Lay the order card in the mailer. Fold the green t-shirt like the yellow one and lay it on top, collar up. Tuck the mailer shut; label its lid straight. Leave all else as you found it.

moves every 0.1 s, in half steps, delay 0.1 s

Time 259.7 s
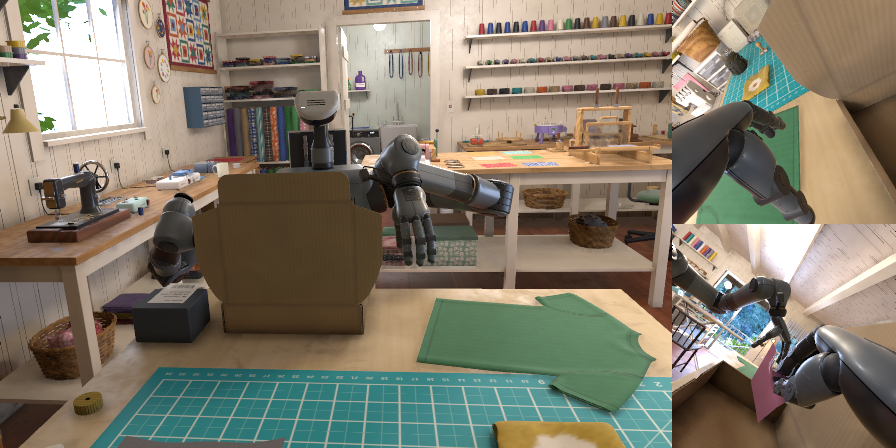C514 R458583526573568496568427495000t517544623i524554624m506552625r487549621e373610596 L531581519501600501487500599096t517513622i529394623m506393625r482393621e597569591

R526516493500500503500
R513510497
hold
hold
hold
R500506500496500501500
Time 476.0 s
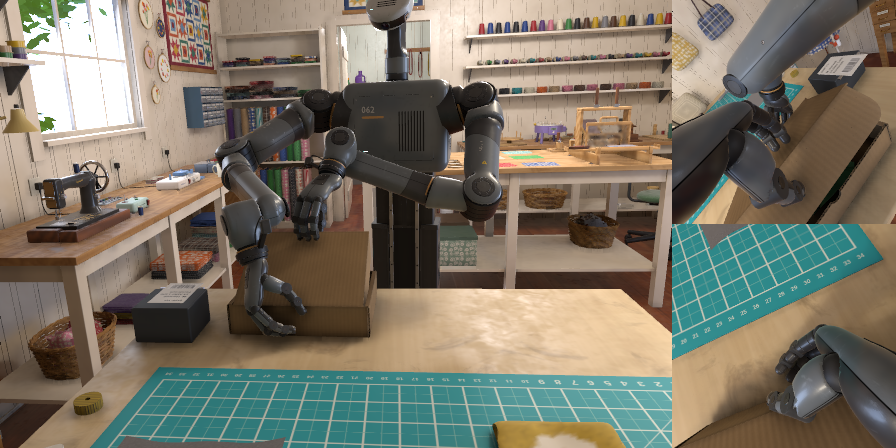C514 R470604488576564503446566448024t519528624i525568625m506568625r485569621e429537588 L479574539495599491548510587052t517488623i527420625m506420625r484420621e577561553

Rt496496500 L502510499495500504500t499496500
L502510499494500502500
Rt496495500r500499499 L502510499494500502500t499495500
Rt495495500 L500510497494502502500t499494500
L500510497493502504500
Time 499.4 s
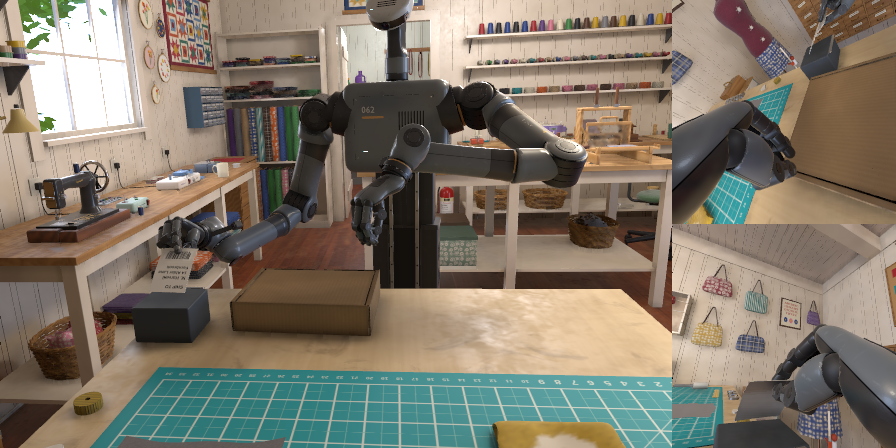C514 R406578522508538408450421463000t517539623i524550624m506544568r487542560e463580646 L511573518498599490582507556003t517463624i524444625m506443625r487443621e621542547

hold
hold
Re484492512
Re473488521
Re472486522
Re475486520
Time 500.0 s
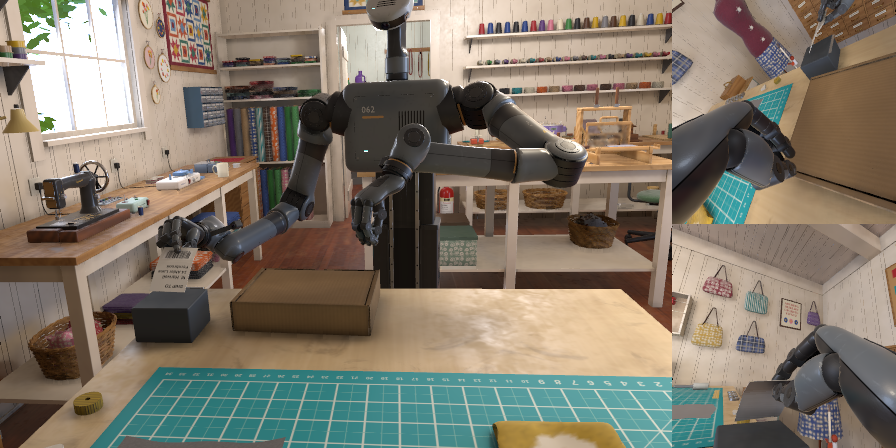C514 R406577522508538408451421463000t517539623i524550624m506544568r487542560e460579648 L511573518498599490582507556003t517463624i524444625m506443625r487443621e621541547

Re475486517
R502500499e476488515
Re476486515
Re478486514
Re478486514
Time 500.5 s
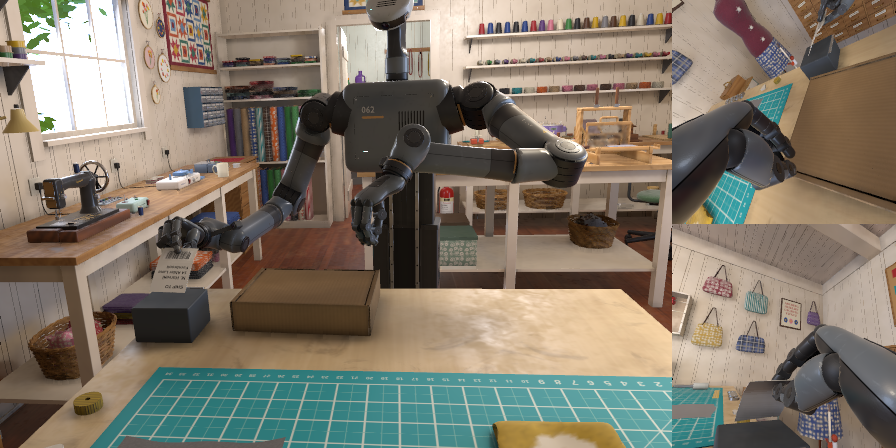C514 R406578522508537408451421464000t517539623i524550624m506544568r487542560e454575653 L511573518498599490582507556003t517463624i524444625m506443625r487443621e621541547

Re476484513
Re476484513
Re475482511
Re472480511
R502500499e468476512
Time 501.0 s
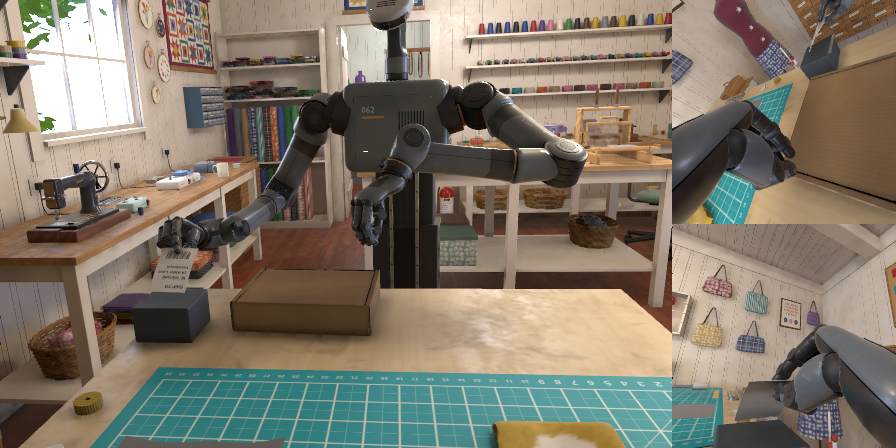C514 R406578522508537408451421464000t517539623i524550624m506544568r487542560e447571656 L511573518498599490582507556003t517463624i524444625m506443625r487443621e621541547

Re464470510
Re458464510
Re448454508
R507500502e464466508 L499502498502498499500
R520498501e495492507 L495500497
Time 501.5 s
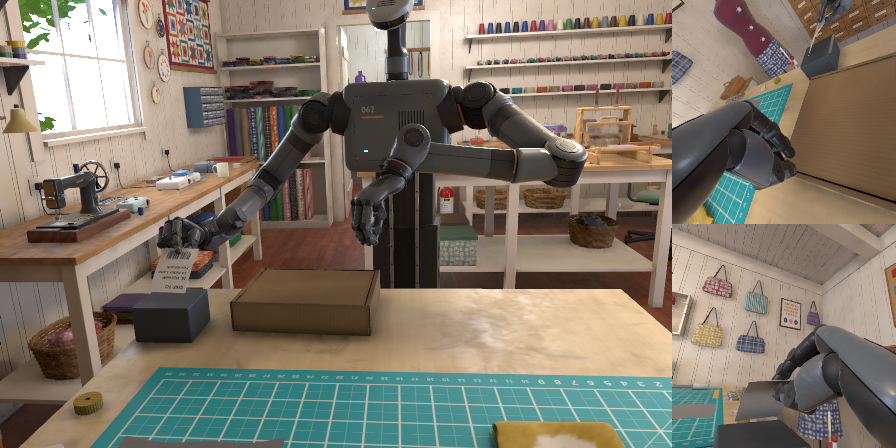C514 R406578522508537408451421464000t517539623i524550624m506544568r487542560e436562658 L511573518498599490582507556003t517463624i524444625m506443625r487443621e621541547

R534498502 L490502495502496499500
R545496503 L489502494503494497500
R551494503500502500500 L488502492504492499500
R551496503 L486504491504492499500
R551496503 L485504492503492497500
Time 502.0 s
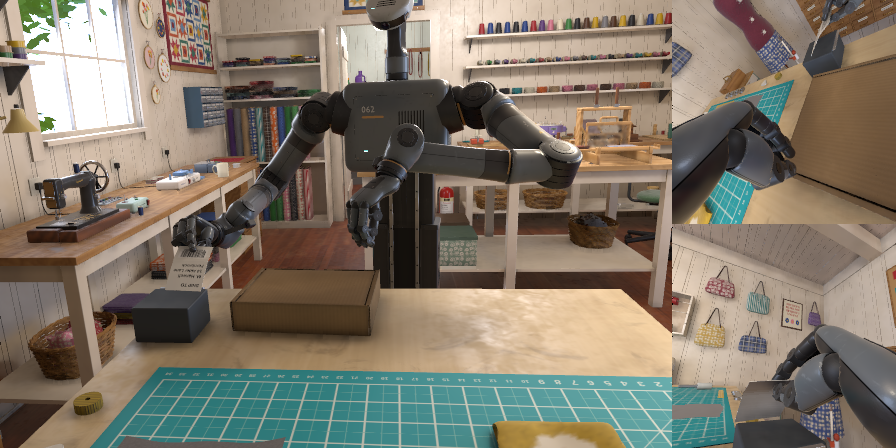C514 R416577522507538408450421464000t517539623i524550624m506544568r487542560e443566661 L509573516500600493580505560003t517463624i524444625m506443625r487443621e617542545

R552496505 L485502492503492497500
R552498505500502500500 L485502492504492499500
R552500505 L488504492506492498500
R551502506 L486504493503492497500
R551502506500500500500i500498500m500500501r500500501 L485504492503492497500
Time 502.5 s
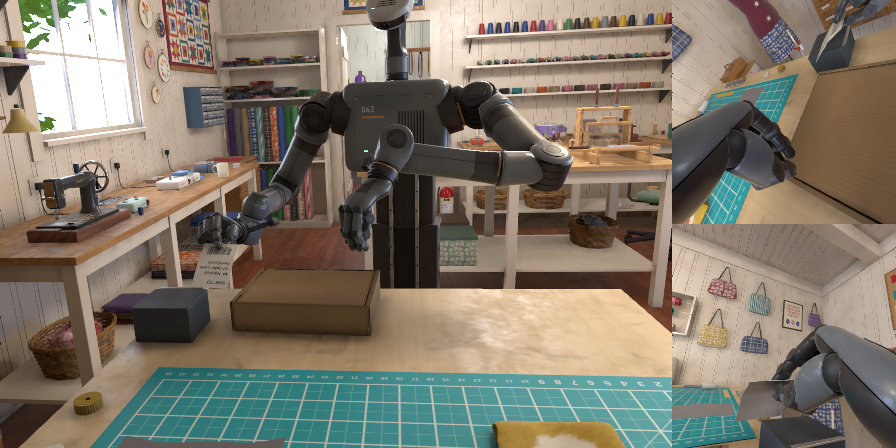C514 R429577524506538408450421465000t517539623i524550624m506544568r487542560e450569665 L505574514502600497575500566003t517463624i524444625m506443625r487443621e611543543

R552500505 L485502492504492499500
R552502505500502500500 L486502491504492499500
R552502505 L486502491503492497500
R552502505e532512506 L486504491503492497500
R551502506498500501500e541514507 L485504492504494499500
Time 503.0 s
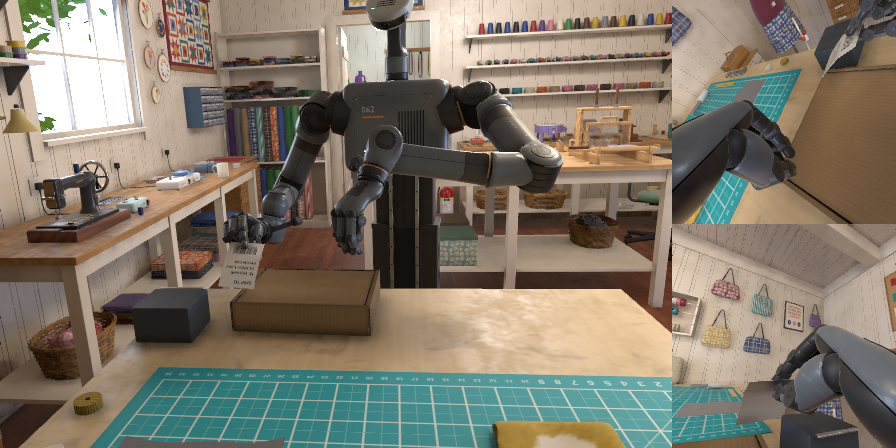C514 R442577525505538407449421465000t517539623i524551625m506544569r487542561e454570667 L502575512504600501570497571003t516463624i524444625m506443625r487443621e605543541

R551502506498502501500e535512507 L488504492504494499500
R551502506e528508505 L488502492503492497500
R552502505e528506505 L485502492503492497500
R551504503 L485502492504492499500
R549506505 L486504491504492499500
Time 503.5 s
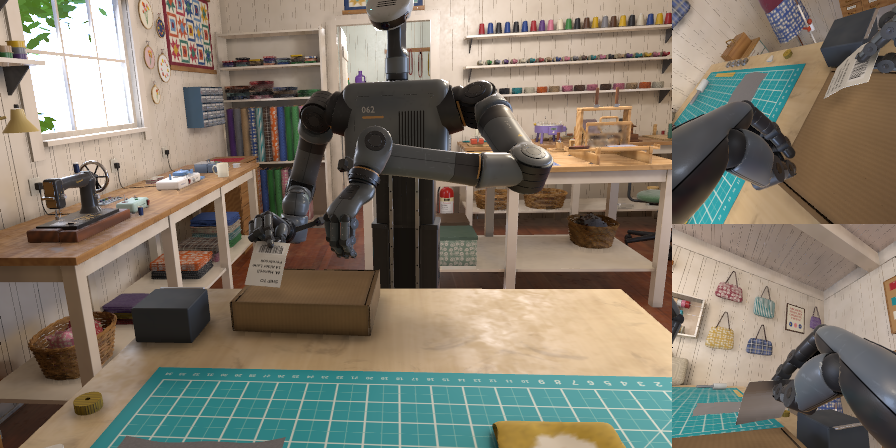C514 R457578527503537407449420466000t517539623i524551625m506544569r487542561e463572669 L497576510506600505564492576003t516463624i524444625m506443625r487443621e599543540

R551508503500502500500 L486504491503492497500
R551508503 L486504491503492497500
R548508503 L488502492504492499500
R545510503 L486502493504494499500
R538510501 L489502494502494499500
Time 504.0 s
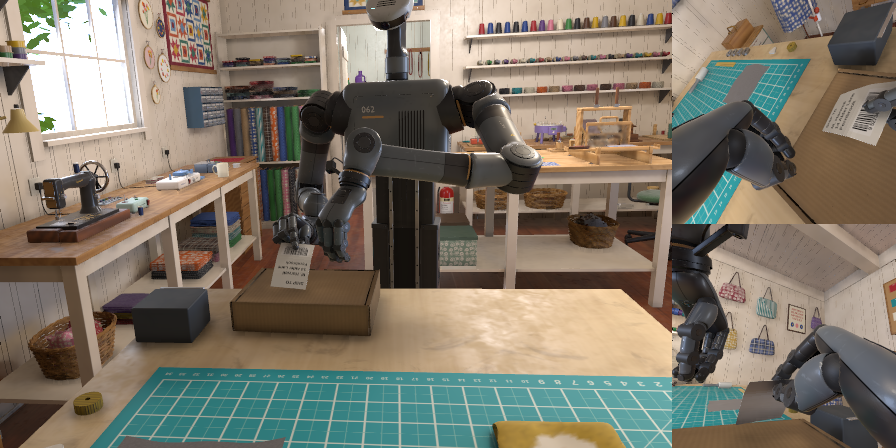C514 R471580528502537407449421467000t517539623i524551625m506544569r487542561e470574670 L494577508508599510558488580003t516463624i524444625m506443625r487443621e593542539

R528506502 L493502495502496499500
R517502501 L496502498
L499500498
hold
hold
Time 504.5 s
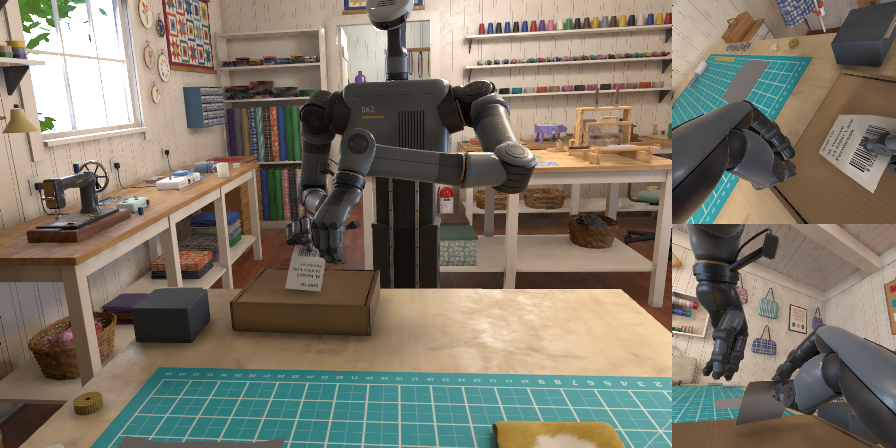C514 R477581529502537407449420467000t517539623i524551625m506544569r487542561e472574669 L492578507508599512556486582003t516463624i524444625m506443625r487443621e590542539

hold
R500502500502500499500 L497500503
R500504500500500497500 L494502502500498500500
R500506500499500496500 L490502504
R498508501500502494500 L488502505
R500508503500502494500 L488502505
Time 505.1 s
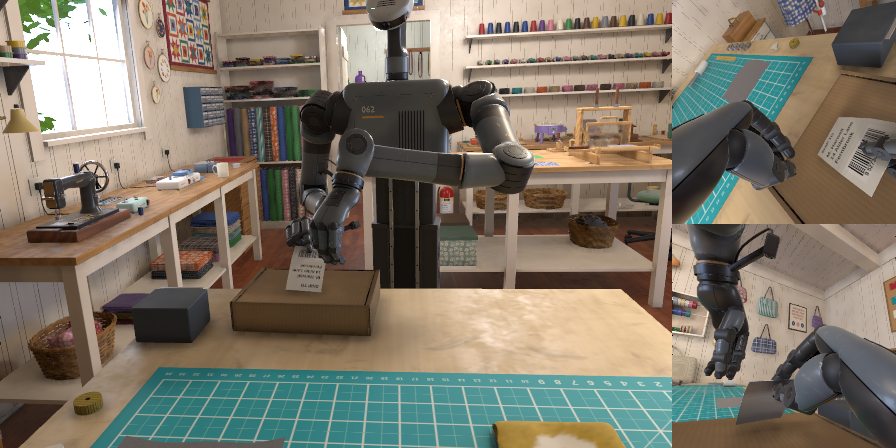C514 R477582529503537407448421467000t517539623i524551625m506544569r487542561e472575669 L491578507508599512555486582003t516463624i524444625m506443625r487443621e589542539

R501506502499500496500 L490502504
R501506502499500496500 L490502504
R500506503 L490504504
R500508503500500497500 L490504504
R501508504 L491502505
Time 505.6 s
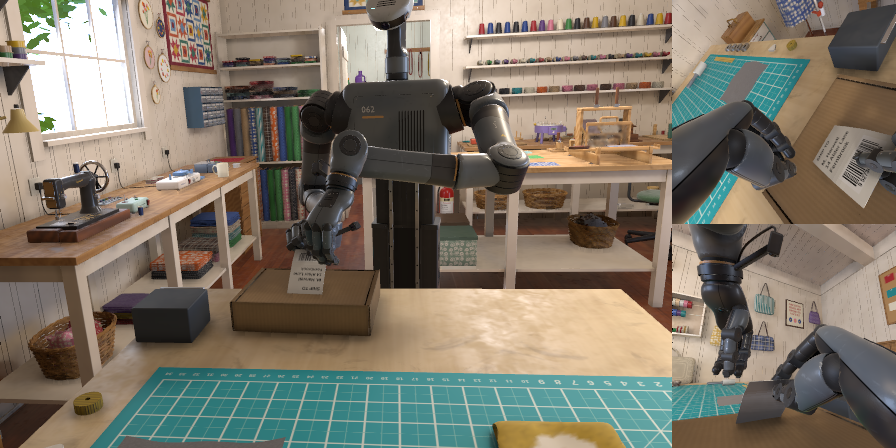C514 R477584529504537407444424468000t517539623i524551625m506544569r487542561e472574669 L488579508508599512555486582003t516463624i524444625m506443625r487443621e586542539

R501506504502500499500 L490502506
R501506504 L488504505
R501506504 L490504504
R501508504 L491504505
R500508503 L491504505
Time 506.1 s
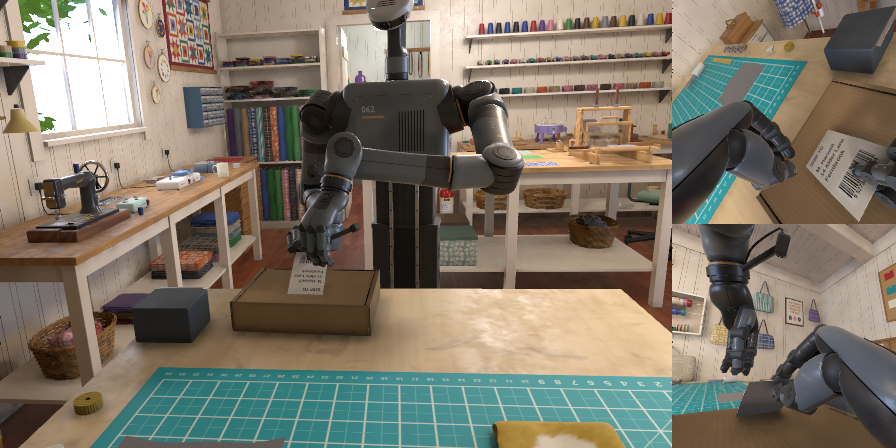C514 R477586530505537407443425467000t517539623i524551625m506544569r487542561e472574670 L485580509508599512555486582003t516463624i524444625m506443625r487443621e584543539

R500506503502500499500 L491504505
R501506504 L491506505
R501506504 L493508504
R501506504501500502500 L493508504
R500506503503500500500 L493508504
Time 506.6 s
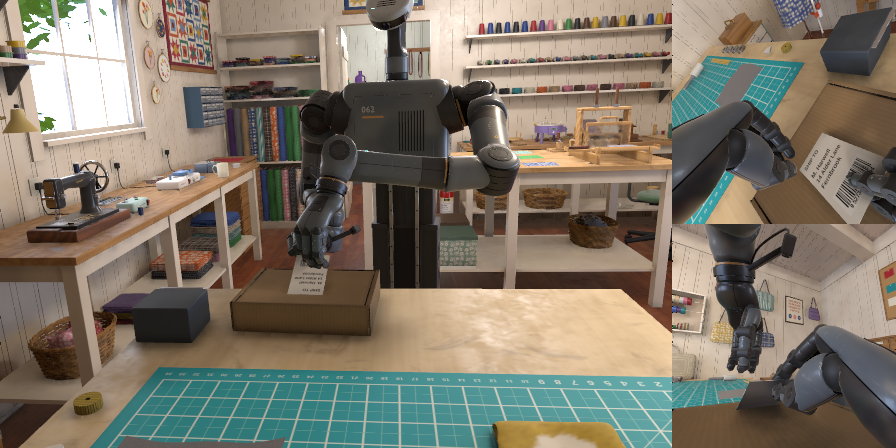C514 R477588531505538408443425466000t517539623i524551625m506544569r487542561e472574671 L483581510508599512555486582003t516463624i524444625m506443625r487443621e582543539

R500506503 L494508505
R501506504 L494506505
R501506504 L494508505
R503508503503500500500 L494508505
R501508502 L494508505
